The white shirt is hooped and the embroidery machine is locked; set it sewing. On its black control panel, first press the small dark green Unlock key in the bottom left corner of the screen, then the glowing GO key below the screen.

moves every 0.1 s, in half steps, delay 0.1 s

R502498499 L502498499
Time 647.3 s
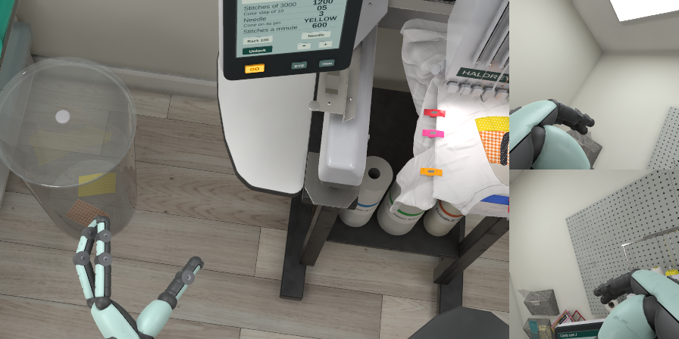C569 R573672357407534514503470595081t513490603i518589604m503590605e681687346 L486695307530495595588541474081t513510603i518411604m503411605e479729192

Lt506497501i500497499m500499500
Lt531478501i501492497m500492499
L501496502t549452489i503479488m500481496
Lt542430472i504474481m500470487
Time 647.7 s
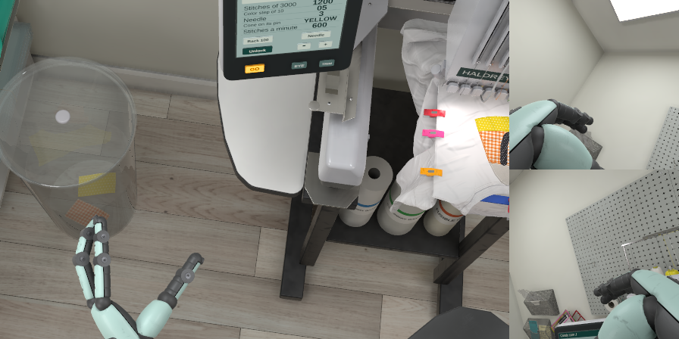C569 R573672357407534514503470595081t513490603i518589604m503590605e681687346 L486695307530495595588541474081t532500605i518406602m503406605e479730192

Lt509425460i504477481m500471483
Lt487445468m500484489
Lt485472483i501496496m500492493
Li500498498m500498498
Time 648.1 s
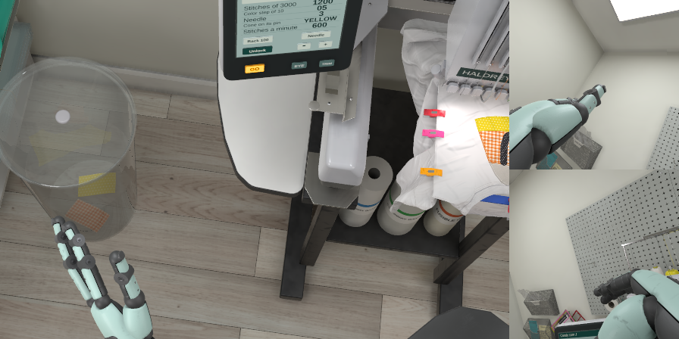C569 R573672357407534514503470595081t513490603i518589604m503590605e681687346 L486695307530495595588541474029t556420567i522383585m503375590e479729192

Lt497503506i501505505m500523514
Lt491509511i502515512m501570512
Lt484514513i502522515m501589478
Lt480514509i501518511m501565453
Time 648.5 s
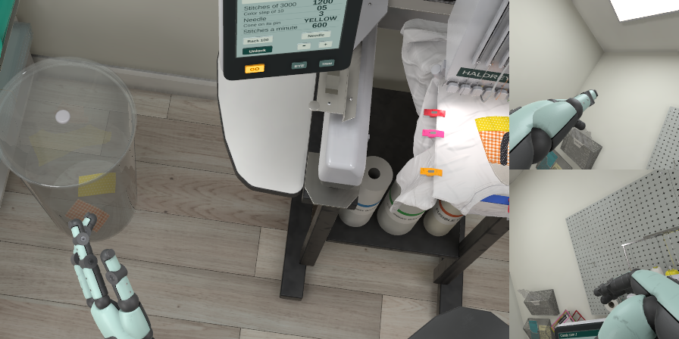C569 R573672357407534514503470595081t513490603i518589604m503590605e681687346 L486695307530495595588541474002t546421573i524392594m504422606e479729192

Lt485508503i500511505
Lt491506501i500505502
Lt497502500m500500494
Lt500503501m500499495
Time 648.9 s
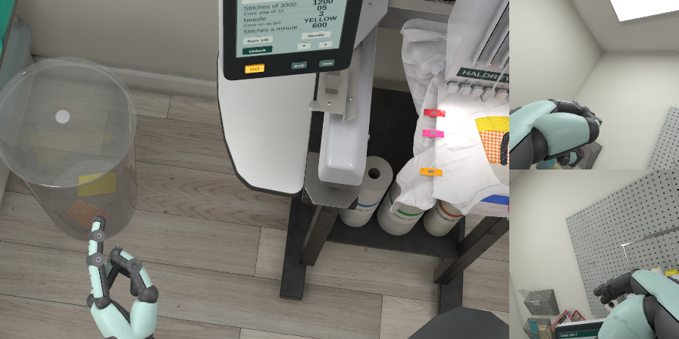C569 R573672357407534514503470595081t513490603i518589604m503590605e681687346 L486695307530495595588541474000t528433579i524407602m505467558e479729192

L501506502t500502501
L500518507498502501500
L498544520494506501500
L499572533489510502500
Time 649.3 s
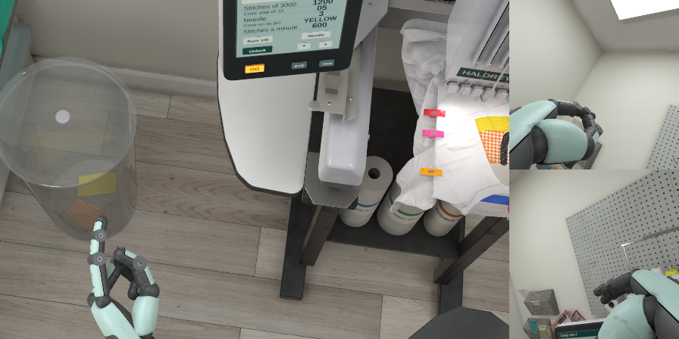C569 R573672357407534514503470595081t513490603i518589604m503590605e681687346 L485698309532496595587541473000t528435580i524407602m505466554e479730192

L506588543488510503500
L513592551488510503500e474548545
R501498502 L520590556488508503500e472572557
L525586560488508503500e477588566
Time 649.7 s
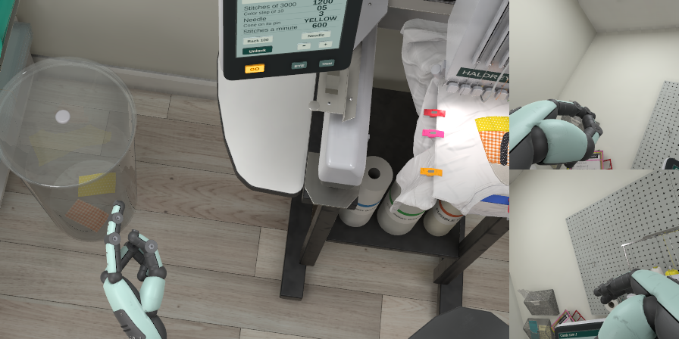C569 R573672357407534514503470595081t513490603i518589604m503590605e681687346 L487718318538504592584540463000t528435580i524407602m505466554e475739199

L532582563488508503500e486596572
L538578566486508504500e495592579
L545574569486508504500
L549570571488506503500
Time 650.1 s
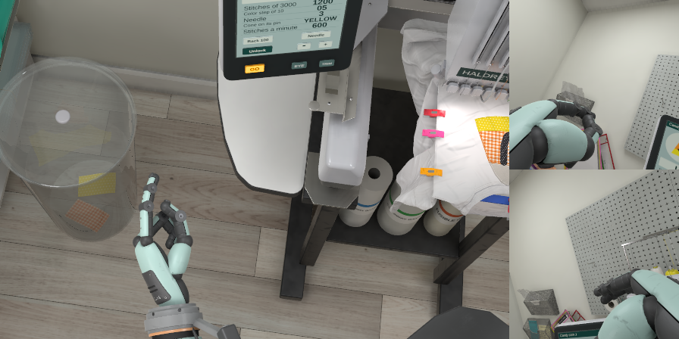C569 R573672357407534514503470595081t513490603i518589604m503590605e681687346 L495736333543512589581539455000t528435580i524407602m505466554e471760215

L550564573488504503500
L551560574488504503500
L554554575488502503500e515536589
L555550577487500506500e520530593
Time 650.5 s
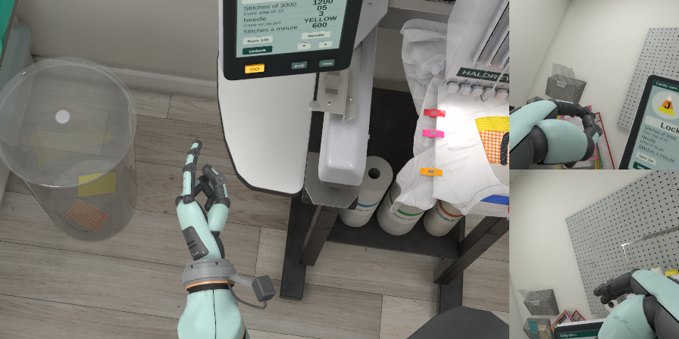C569 R573672357407534514503470595081t513490603i518589604m503590605e681687346 L506751349546520586578537449000t528435580i524407602m505466554e474773234

L556546578487498506500e529530595
L555542581489498505500e539526596
L550536580489496505500e540518591
L539528575489492505500e540512583
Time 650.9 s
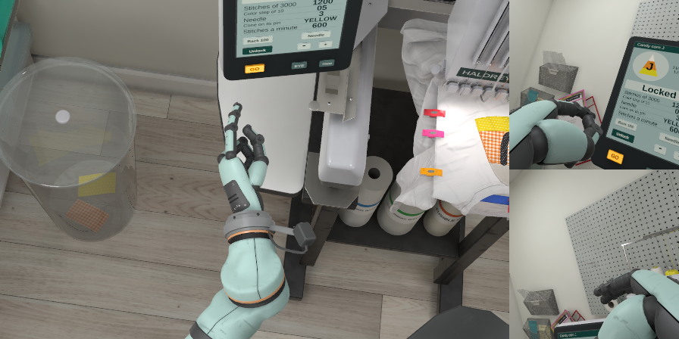C569 R573672357407534514503470595081t513490603i518589604m503590605e681687346 L519761367545529585577536447000t528435580i524407602m505466554e480780255

L524520558492490505500e533506564
L510510536493492504500e522500543
L501502516e511500521
L498500504498498501500
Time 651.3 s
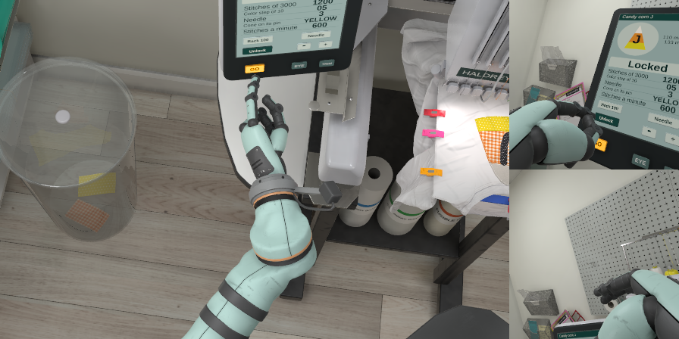C569 R573672358407534514503470595081t513490603i518589604m503590605e681687346 L524766379539536585578535449000t528435580i524407602m505466554e487781269

hold
hold
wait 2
L499496498
L498494497
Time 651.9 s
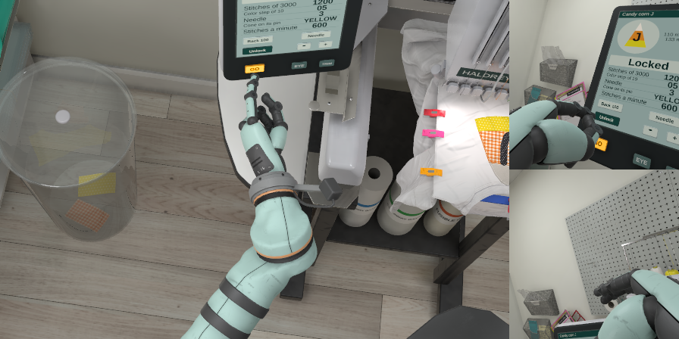C569 R573672357407534514503470595081t513490603i518589604m503590605e681687346 L523766379538536585579535449000t528435580i524407602m505466554e487781270

hold
L500496496
hold
hold
L503498512
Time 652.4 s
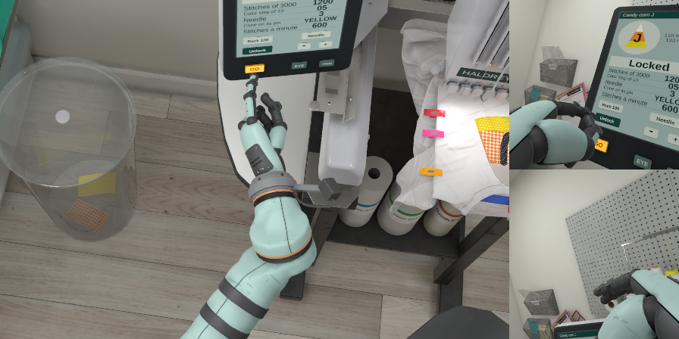C569 R573672357407534514503470595081t513490603i518589604m503590605e681687346 L523765379538536585579535449000t528435580i524407602m505466554e487781270

L505500527
L507500534
L508500532
L502500527
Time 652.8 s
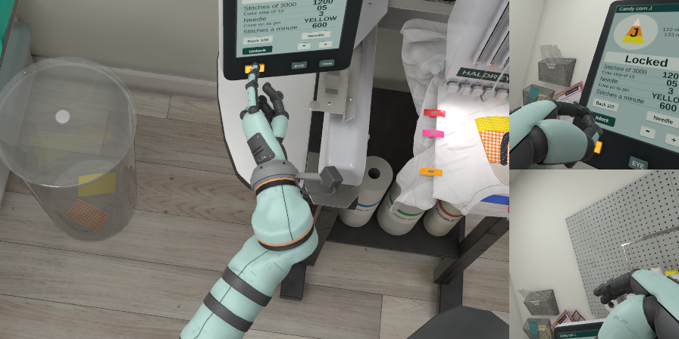C569 R573672357407534514503470595081t513490603i518589604m503590605e681687346 L524766384539536585579535449000t528435580i524407602m505466554e489780274

L499500522
L498500515
L498500513e502490511
hold
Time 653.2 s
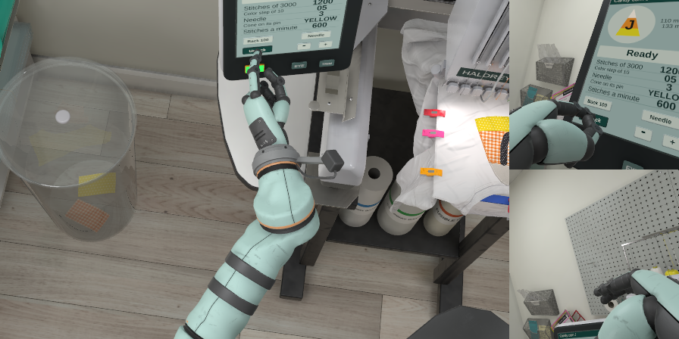C569 R573672357407534514503470595081t513490603i518589604m503590605e681687346 L524766389538536585579536450000t528435580i524408602m505466554e492780278

L500502512
hold
Li501497499
L501502509
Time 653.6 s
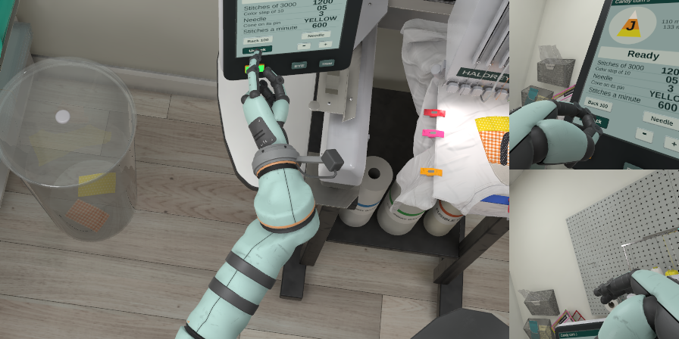C569 R573672356407534514503470595081t513490603i518589604m503590605e681687346 L524766389537535586579536451000t528435580i524410603m505466554e492779279

L503500498
L503500486i501496499
L504506476497502499500i500498499
L502516468i500501500
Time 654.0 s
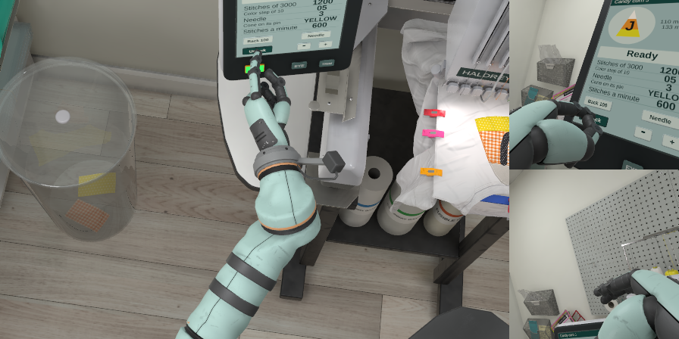C569 R573672358407534514503470595081t513490603i518589604m503590605e681687346 L524767388538536585579536450000t528435580i524407602m505466554e491780277

L501528471
R501494490 L500534481e500514481
L496530500
L496522517
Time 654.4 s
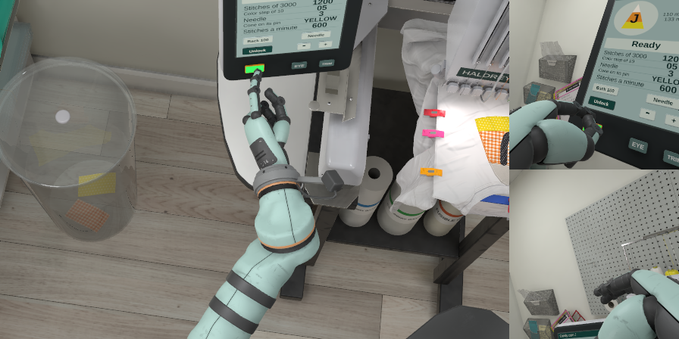C569 R573672357407534514503470595081t513490603i518589604m503590605e681687346 L525773384538536585579535450000t528435580i524407602m505466554e491784272

L498512523
L497504521
L498498513
R501498497 Li500499500
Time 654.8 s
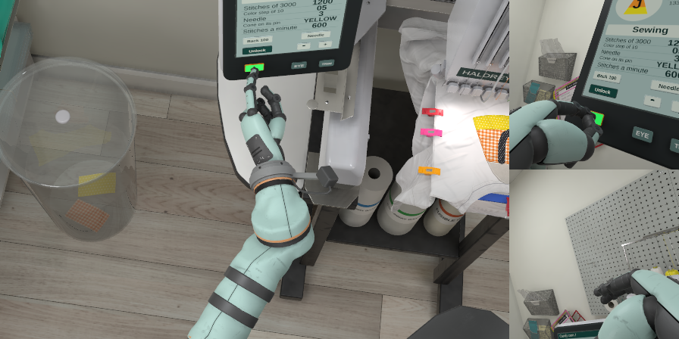C569 R573672357407534514503470595081t513490603i518589604m503590605e681687346 L523776387538536585579536450000t528435580i524409602m505466554e493784274

hold
hold
Li501498499
Li501497499
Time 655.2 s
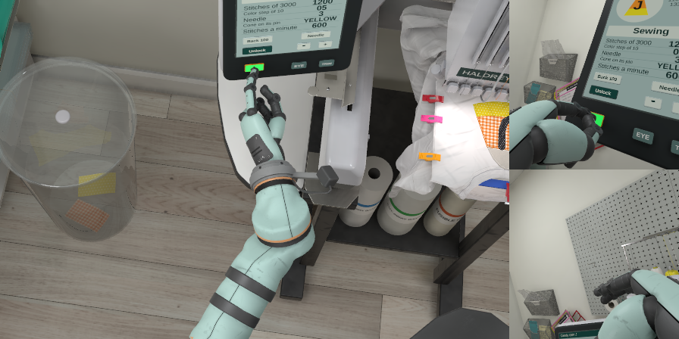C569 R573672357407534514503470595081t513490603i518589604m503590605e681687346 L523776387537535586579536451000t528435580i524410602m505466554e494784274

R499498503
L501500506
L501496494
L501492476i501497499
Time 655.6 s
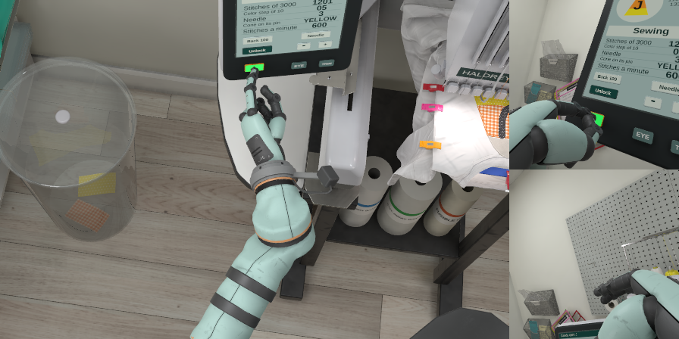C569 R573672356407534514503470595081t513490603i518589604m503590605e681687346 L524776387537535586579536451000t528435580i524409602m505466554e494784274

L497482443i501497499e472500459
L490472412i500500501e463500436
R501496490 L479462398i500501500e458494425
L469460404e458486425
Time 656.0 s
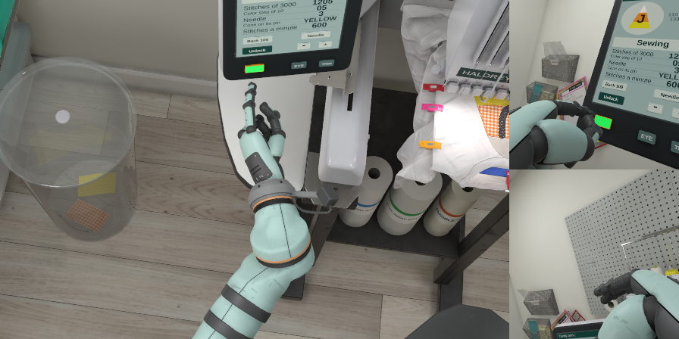C569 R573673358407534514503470595081t513490603i518589604m503590605e681687346 L523773377538536585579535450000t528435580i525406601m505466554e489785266

L472470433e467484443
L481480462e478486464
L491490485
hold
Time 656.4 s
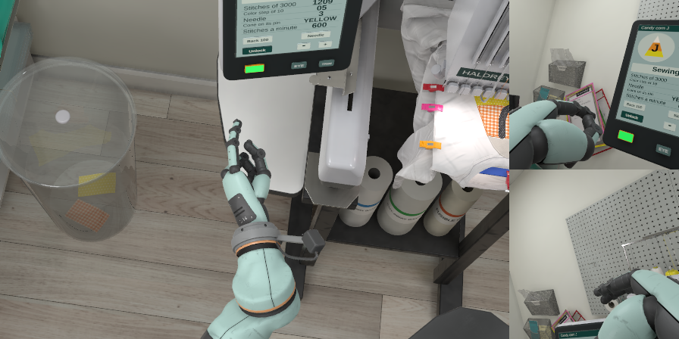C569 R573672357407534514503470595081t513490603i518589604m503590605e681687346 L517767362538536585579535450000t528435580i525408602m505466554e481782253

hold
L501496497
hold
hold
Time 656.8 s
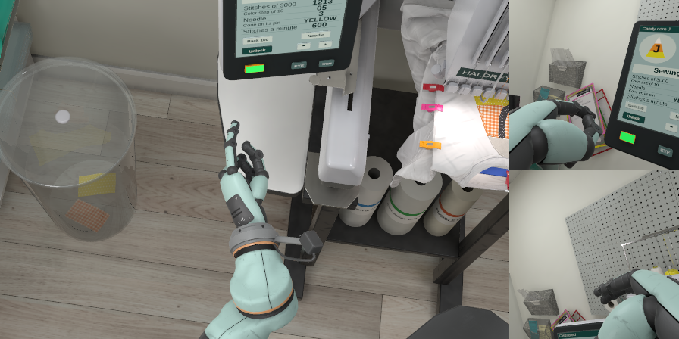C569 R573672358407534514503470595081t513490603i518589604m503590605e681687346 L517767362538536585579535449000t528435580i525407601m505466554e481782253

L500496496
hold
hold
hold
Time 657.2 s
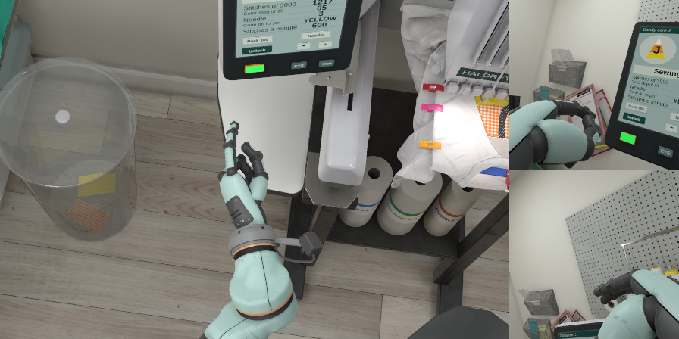C569 R573672357407534514503470595081t513490603i518589604m503590605e681687346 L517767361538536585579535450000t528435580i525407601m505466554e481782252

hold
Lt500503504i499501501m500501502
Lt498518516i497501501m500502514
Lt493546526i495503502m499484541
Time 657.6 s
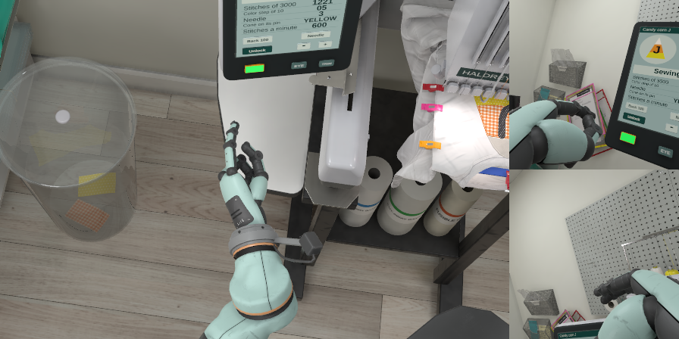C569 R573672357407534514503470595081t513490603i518589604m503590605e681687346 L517767361538536585579535450000t528435580i524407602m505466554e481782252

Lt489567520i495503502m499459548
Lt489551510i496503502m499449535
Lt491536498i498501501m500462512
Lt494518496m500480500
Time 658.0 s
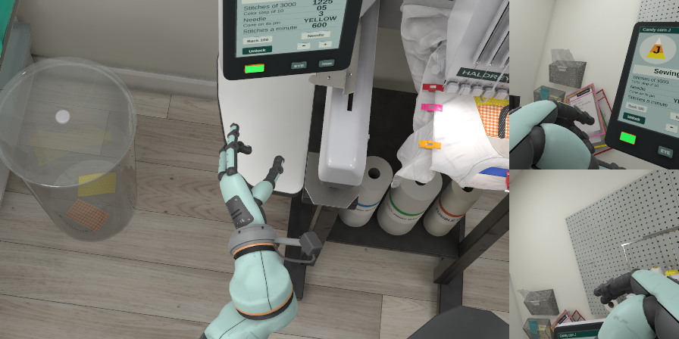C569 R573672357407534514503470595081t513490603i518589604m503590605e681687346 L517767361538536585579535450058t518493607i519410604m503434605e481782252

Lm500488499
hold
hold
hold
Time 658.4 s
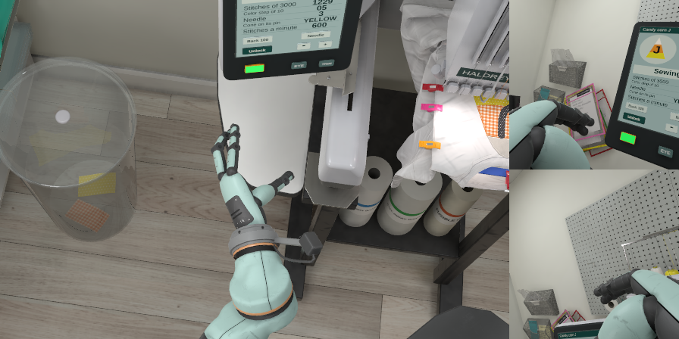C569 R573672357407534514503470595081t513490603i518589604m503590605e681687346 L517767361538536585579535450081t513510603i518410604m504411605e481782252

hold
hold
hold
hold
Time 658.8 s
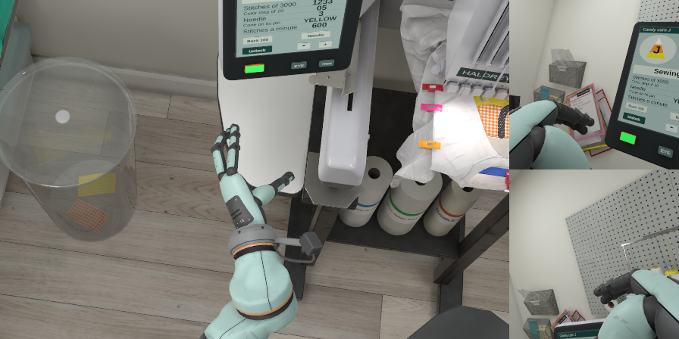C569 R573672357407534514503470595081t513490603i518589604m503590605e681687346 L517767361538536585579535450081t513511603i518410604m504410605e481782252

hold
hold
hold
hold
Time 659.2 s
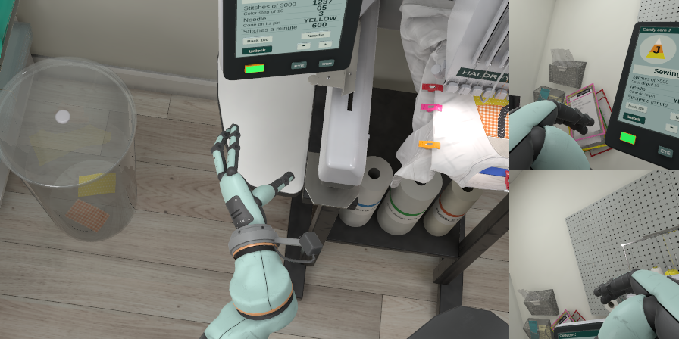C569 R573672357407534514503470595081t513490603i518589604m503590605e681687346 L517767361538536585579535450081t513511603i518410604m504410605e481782252

hold
hold
hold
hold
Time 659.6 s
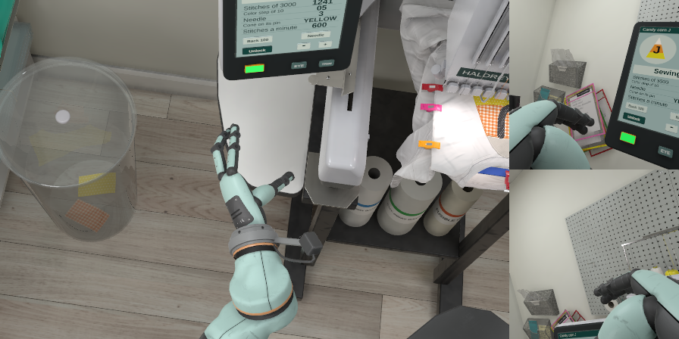C569 R573672357407534514503470595081t513490603i518589604m503590605e681687346 L517767361538536585579535450081t513511603i518410604m504410605e481782252

hold
hold
hold
hold
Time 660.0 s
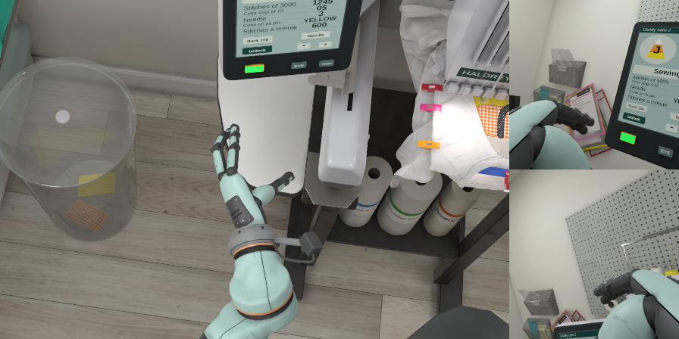C569 R573672357407534514503470595081t513490603i518589604m503590605e681687346 L517767361538536585579535450081t513511603i518410604m504410605e481782252

hold
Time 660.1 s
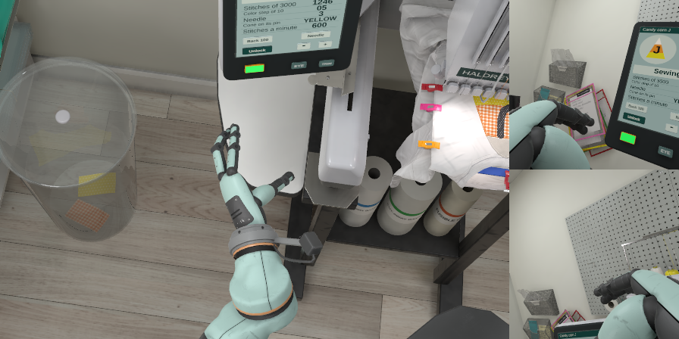C569 R573672357407534514503470595081t513490603i518589604m503590605e681687346 L517767361538536585579535450081t513511603i518410604m504410605e481782252

hold
hold
hold
hold
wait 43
done
